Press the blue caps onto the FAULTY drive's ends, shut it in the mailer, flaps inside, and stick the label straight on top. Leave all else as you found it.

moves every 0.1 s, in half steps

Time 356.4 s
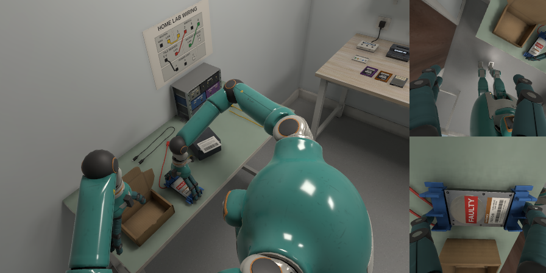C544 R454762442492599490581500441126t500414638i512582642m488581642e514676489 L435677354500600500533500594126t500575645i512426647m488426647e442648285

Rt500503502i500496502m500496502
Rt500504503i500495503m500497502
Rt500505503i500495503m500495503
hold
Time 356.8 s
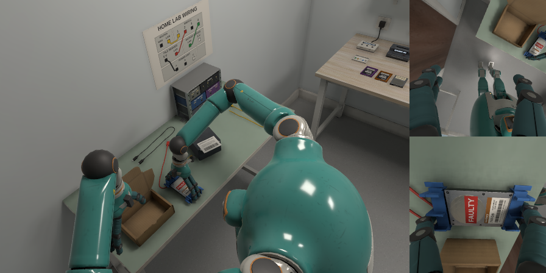C544 R454762442492599490581500441126t500417641i512578644m488578644e514676489 L435677354500600500533500594126t500575645i512426647m488426647e442648285

Rt500505503i500501499m500496502
Rm500495501
Rt500504503m500495501
Rt500498499m500495500
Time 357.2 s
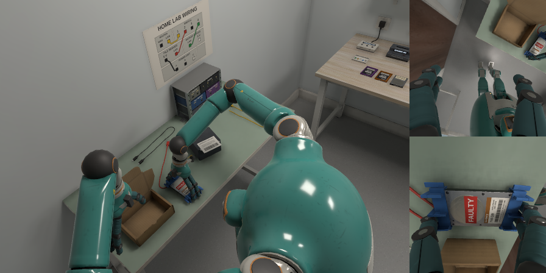C544 R453762442492599490581500441126t500422644i512578644m488571647e514676489 L435677354500600500533500594126t500575645i512426647m488426647e442648285

Rm500496500
Rt500497498i500501500m500496500
Rm500496500
Rm500496500
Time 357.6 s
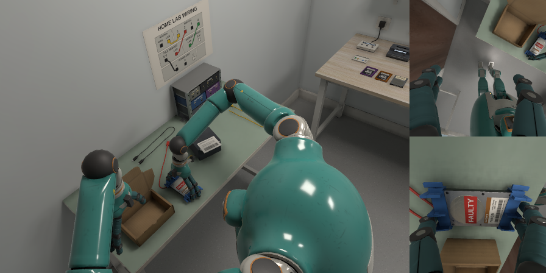C544 R454762442492599490581500441126t500419643i512580643m488566647e514676489 L435677354500600500533500594126t500575645i512426647m488426647e442648285

Rm500496500
Rm500496500
Rm500496500
Rm500496500
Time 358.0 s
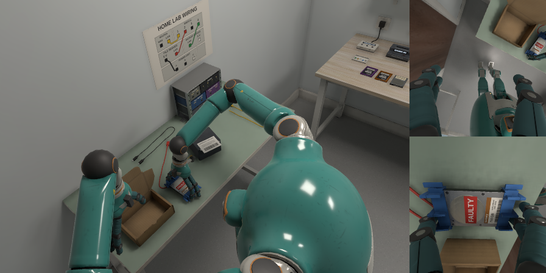C544 R454762442492599490581500441126t500419643i512580644m488561647e514676489 L435677354500600500533500594126t500575645i512426647m488426647e442648285

Rm500496500
Rt500508504i500496502m500499500
Rt500512505i500493503m500497501
Rt500514506i500491504m500495501
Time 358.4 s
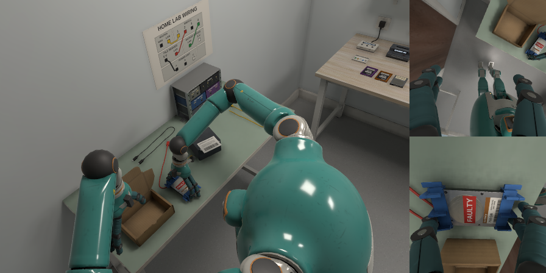C544 R454762442492599490581500441126t500425645i512577645m488559647e514676489 L435677354500600500533500594126t500575645i512426647m488426647e442648285

Rt500511504i500492503m500494501
Rt500508501i500494502m500493500
Rt500506500
Ri500497501m500494500
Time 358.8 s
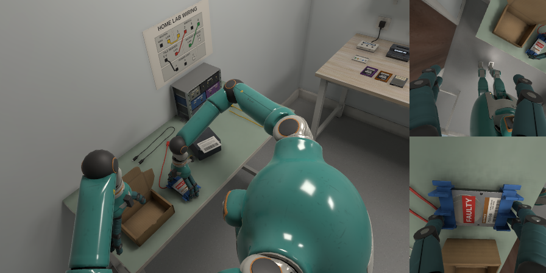C544 R454762442492599490581500441112t500434648i512569648m488556647e514676489 L435677354500600500533500594126t500575645i512426647m488426647e442648285

Rt500506500i500496501m500492500
Rt500507500i500495501m500491500
Rm500490501
Rt500507501i500496501m500489501
Rt500508501i500497500m500488500
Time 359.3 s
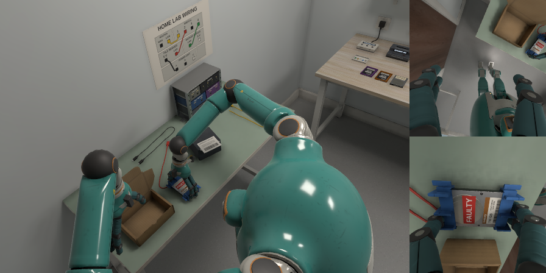C544 R454762442492599490581500441109t500435646i512565649m488556647e514677489 L435677354500600500533500594126t500575645i512426647m488426647e442648285

Ri500497500
Rt500509501
hold
hold
Rm500488501
hold
hold
Ri500499500
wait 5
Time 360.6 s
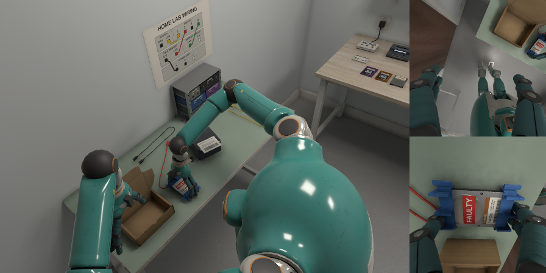C544 R454762442492599490581500441108t500436646i512564648m488556646e514677489 L435677354500600500533500594126t500575645i512426647m488426647e442648285

hold
hold
hold
hold
Rt500509502
hold
hold
hold
hold
hold
hold
Ri500499500
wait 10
Rt500519503i500492502m500481501
Rt500533501i500481503m500471499
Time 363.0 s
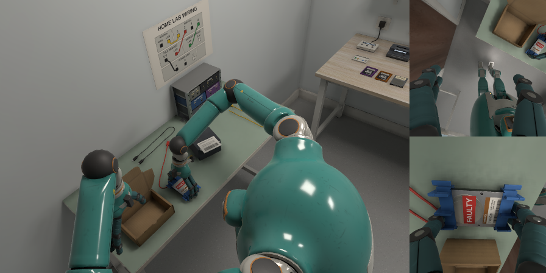C544 R454762442492599490581500441106t500437647i512563648m488556646e514677489 L435677354500600500533500594126t500575645i512426647m488426647e442648285

Rt500539500i500475503m500465498
Rt500539498i500477501m500461496
Ri500478501m500461496
Rm500461496
hold
hold
hold
Rt500538498
hold
hold
hold
Rm500460496
hold
hold
Ri500479501
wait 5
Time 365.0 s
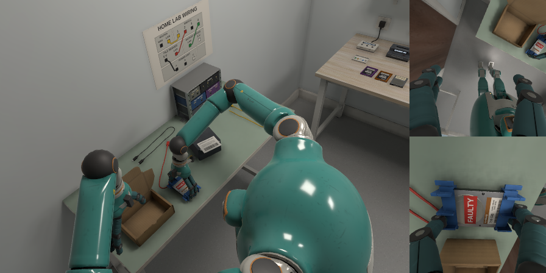C544 R454762442492599490581500441101t500440647i512560649m488556646e514677489 L435677354500600500533500594126t500575645i512426647m488426647e442648285

R500468498500504500500t500535499i500482501m500466498
R503434490500512498500t500530500i500485501m500470499
R510414459500536496500t500527500i500488501m500472499e492450495
R520416424500560496500t500524501i500490501m500474500e474452483
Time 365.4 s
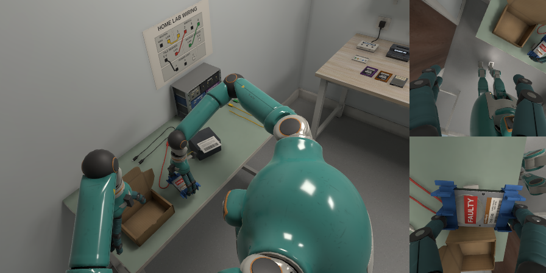C544 R455748437492599491568499427102t500440647i512560648m488557646e514670489 L435677354500600500533500594126t500575645i512426647m488426647e442648285

R506432402500574496500t500522501i500491501m500475500
R485456396501580494500t500521501i500492501
R454476401500582496500t500520501i500493501m500474500
R431490414500582498500t500519501m500473500
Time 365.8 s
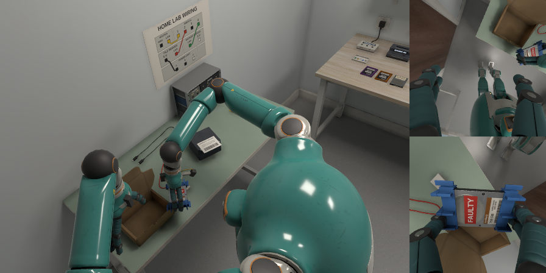C544 R450740416491600498516499401102t500440647i512560648m488557646e500667479 L435677354500600500533500594126t500575645i512426647m488426647e442648285

R411500430500582500500i500494500e421508413
R399504451500580502500i500494501e432508415
R392508479500574502500m500474500e448514424
R395512503498566504500t500519502e461518434
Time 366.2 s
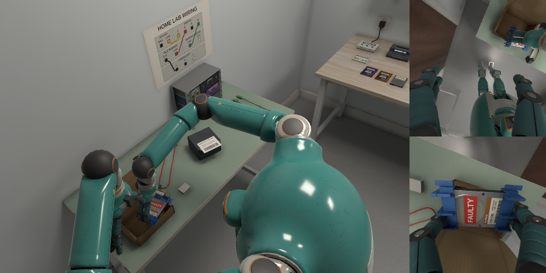C544 R428741407491600503461500408102t500440646i512560648m488557646e485669460 L435677354500600500533500594126t500575645i512426647m488426647e442648285

R420516516500548504500i500495501
R446518515500530504500
R475516509
R491504505500504502500t500519501
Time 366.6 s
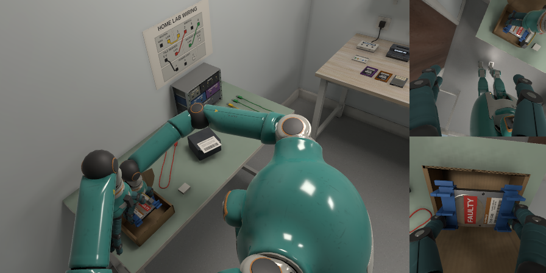C544 R418744409490599505444499417102t500439647i512560648m488556646e481673452 L435677354500600500533500594126t500575645i512426647m488426647e442648285

hold
hold
hold
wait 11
R500522502500498500500
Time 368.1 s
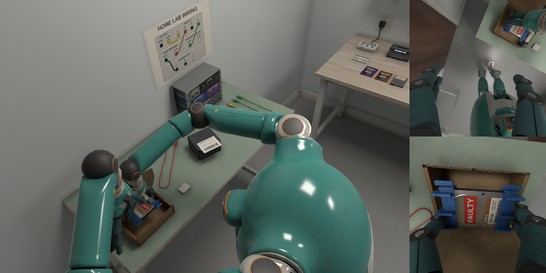C544 R418744410490599505443498418102t500439646i512560648m488556646e481673453 L435677354500600500533500594126t500575645i512426647m488426647e442648285

R500546502i500496501
R502556502
R500550502i500496500
R500546500
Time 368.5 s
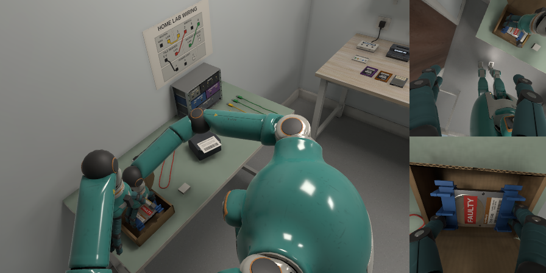C544 R418754410490599505444498417102t500439646i512561648m488556646e481679452 L435677354500600500533500594126t500575645i512426647m488426647e442648285

R500540500
R500526502
R502516500
hold
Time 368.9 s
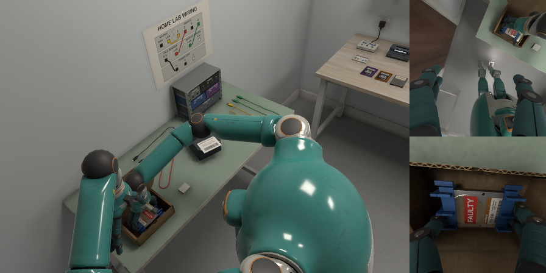C544 R418761410490599505444498417102t500439646i512561648m488556646e481683451 L435677354500600500533500594126t500575645i512426647m488426647e442648285

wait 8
Rt500518502m500475500
R500498500t500508501i500498500m500488501
Rt500499500i500501500m500501500
Rt500499500i500502500m500502500
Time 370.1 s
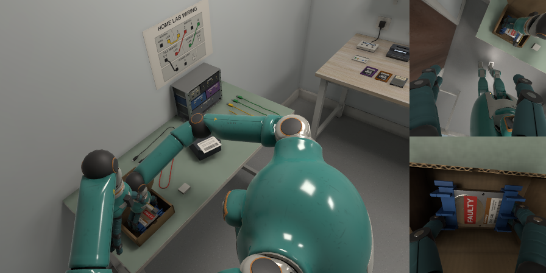C544 R418761410490599505444498417105t500438646i512561648m488558646e481683451 L435677354500600500533500594126t500575645i512426647m488426647e442648285

Rt500498500i500503500m500503500
Rt500497500i500504500m500503500
Rt500495500i500506500m500508500
Ri500504499m500507500
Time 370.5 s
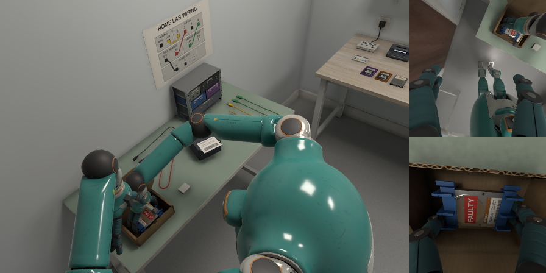C544 R418761410490599505444498417115t500433646i512567648m488564646e481683451 L435677354500600500533500594126t500575645i512426647m488426647e442648285

Rt500498499i500500499
Rm500501500
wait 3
R500498500
R500494500
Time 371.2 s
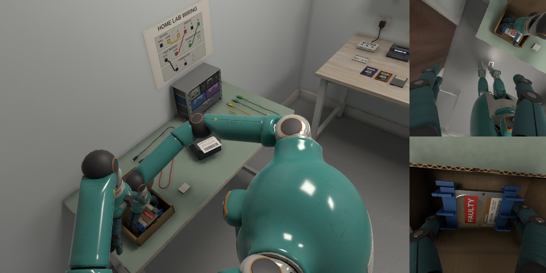C544 R418761410490599505444498417116t500433645i512566647m488566646e481683451 L435677354500600500533500594126t500575645i512426647m488426647e442648285

R502478498e499480506
R504456498
R504440498
R506434497
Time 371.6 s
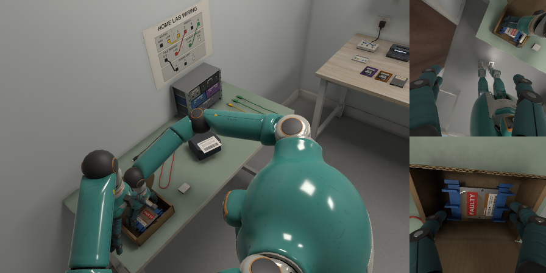C544 R419753410490599505444498417116t500433645i512566647m488566646e481677453 L435677354500600500533500594126t500575645i512426647m488426647e442648285

R506442497
R504458498
R502478498
hold
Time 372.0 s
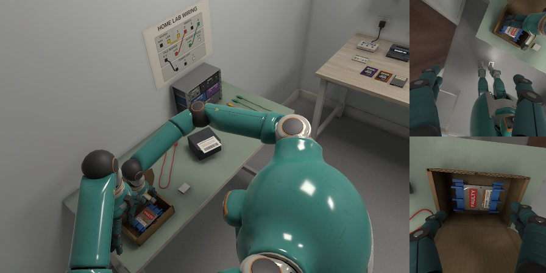C544 R420743409490599505444498417116t500433645i512566647m488566646e482672454 L435677354500600500533500594126t500575645i512426647m488426647e442648285

R500498500
hold
Rt500501500i500499500m500498500 Lt500499500i500501500m500501500
R500494500t500509500i500491500m500490500 L501500508507500495500t500491500i500509500m500509500e502498496
R504484496t500512500i500488500m500487500 L500502518515500488500t500488500i500512500m500512500e505496490
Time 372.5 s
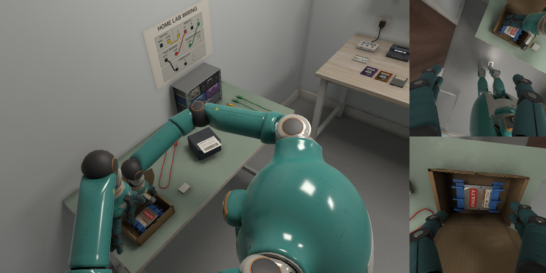C544 R420743409490599505444498417115t500433645i512565647m488565646e482672454 L435677354500600500533500594126t500574646i512427647m488427647e442648285

R511474491498502502500t500511500i500489500m500487500 L499504528527498477500t500489500i500511500m500511500e504508482
R518470486494508503500t500507500i500488500m500487500 L498504534540496466500t500491500i500511500m500511500
R524472482491514505500t500505500i500488500m500487500 L498502536546494461500t500493500i500511500m500511500
R531476477489518507500t500505500i500488500m500487500 L496498538547492459500t500494500i500511500m500511500
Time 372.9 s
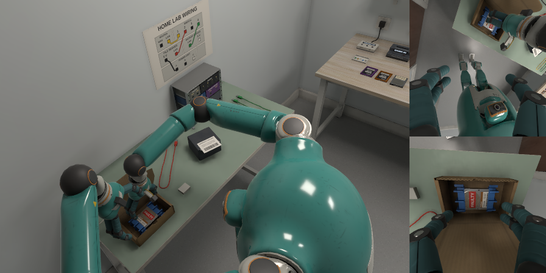C544 R423737407487599502440494421085t500446646i512549647m488547646e483669457 L436678362523593528527467590099t500559646i512443647m488443647e442653280

R535482475487520509500t500506500i500488500m500487500e515486528 L494494540547488457500t500494500i500511500m500511500
R535484477485520508500t500508500i500488500m500490500 L492490541547486455500t500494500i500511500m500511500
R533486477485520507500t500509500i500495500m500495500 L490488537545484454500t500493500i500511500m500511500
R531490477487520507500t500510500i500495500m500496500 L486486535541482454500t500492500i500511500m500511500
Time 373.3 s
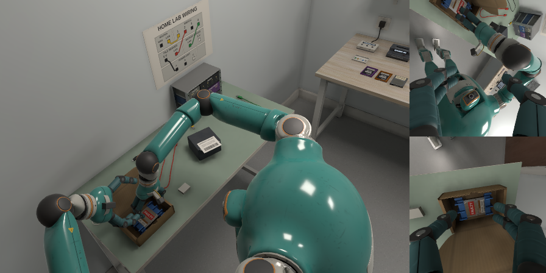C544 R431733401481598494429482432064t500454646i512536647m488535646e487667463 L435675372546566559501433574079t500552646i512456647m488456647e442665277

R533492477487518507500t500509500i500497500m500498500 L483484532541482454500t500491500i500512500m500512500
R532492479485518507500t500501500 L477482530539480454500t500491500i500505500m500505500
R530490479483520506500t500506499i500492499m500493499 L473482527537476452500t500491500i500505500m500505500
R528488481483520506500t500501500i500499500m500499500 L471484525535476451500t500491500i500504500m500504500
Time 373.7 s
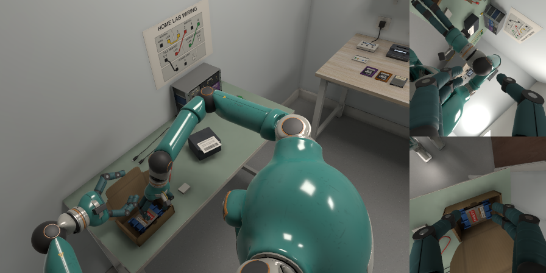C544 R437731396474596487421472445055t500461645i512532647m488532646e490667468 L430670379552528581465421550060t500542646i512465647m488465647e442679275

R528486483485518505500t500509499i500495499m500495499 L466484521533476451500t500500499i500502499m500502499
R528484487485518505500t500503500i500503500m500503500 L462484520531474449500t500491498i500510498m500510498
R525480491483518504500e518494520 L458488518531472449500t500496500i500501500m500501500
R523476494483518504500m500503501 L454490515529472449500t500495500
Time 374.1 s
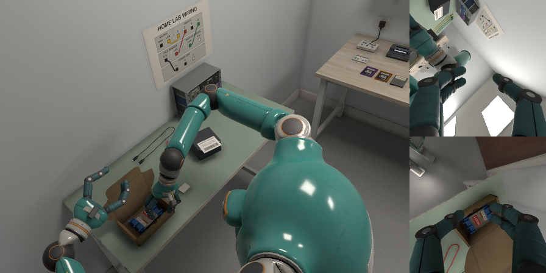C544 R443728393468593480416463460048t500467645i512531646m488531646e493667472 L421666383538490592430432522045t500534645i512472646m488472646e445693274

R518472500483518504500 L453492511525472448500t500495500i500501500m500501500
R513470507482518502500 L449498509524472446500t500498500i500499500m500499500
R505468511482518502500 L447502507524472446500i500499500m500499500
R501472514484518502500 L445506506522472446500
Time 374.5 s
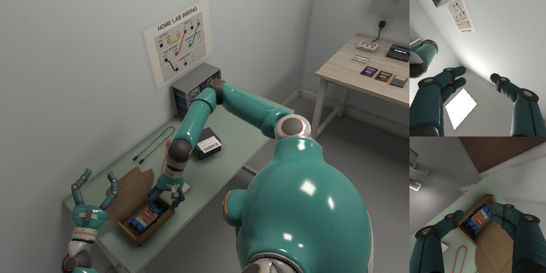C544 R446721394463589474413457477050t500466645i512533646m488533647e498667477 L409664385510463592407464495044t500532645i512470646m488470646e450706275

R498472518484518502500 L443510504518472444500
R496472520481516504500 L443514502516472443500
R494474521482516502500 L444520500516472443500
R492478523482516502500 L444526500514472443500
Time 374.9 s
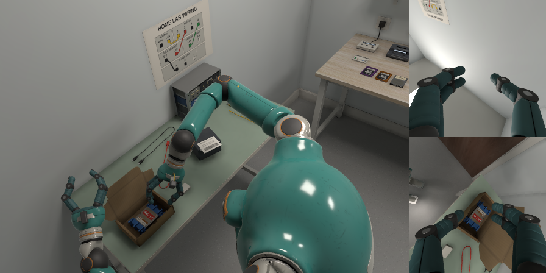C544 R445715398457584467412453494050t500466645i512533646m488533647e505667483 L396667385474455585404506474045t500532645i512469647m488469646e454716278

R488480523480518502500 L444532498512474441500
R485482525480516502500 L446536496510474441500
R483482524480516500500 L450540497508474441500
R483484526480516500500 L454546497506476440500
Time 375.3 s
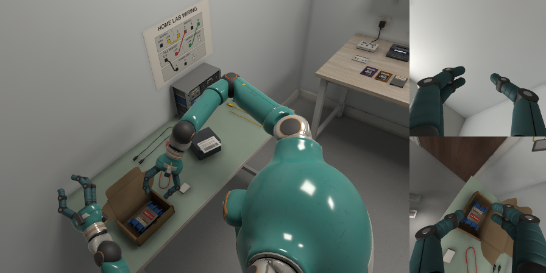C544 R442711403452578461413453513050t500466645i512533646m488533647e511668488 L384675384441468574423548459045t500532645i512469647m488469647e457723284

R481486526480514500500 L458548496504478440500
R479488526480514500500 L460550496504478438500
R479490526480514500500e523502514 L464554496504480438500
R479490526480514500500 L468558499502482438500
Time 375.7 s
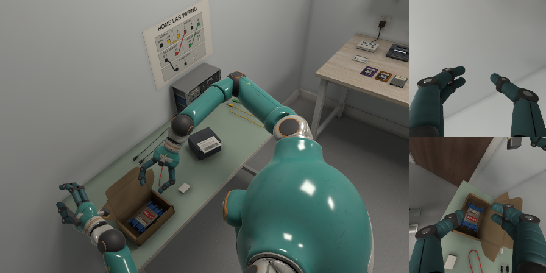C544 R437708408448572455415456529050t500466645i512533646m488533647e517669491 L375686384422497563459578452045t500532645i512469647m488469647e455723290

R477492526480514500500 L474560497500484438500
R477490526478514500500 L480556498499484436500
R475494528478514498500 L486560499499486434500
R475494528478512498500 L490560501499488436500
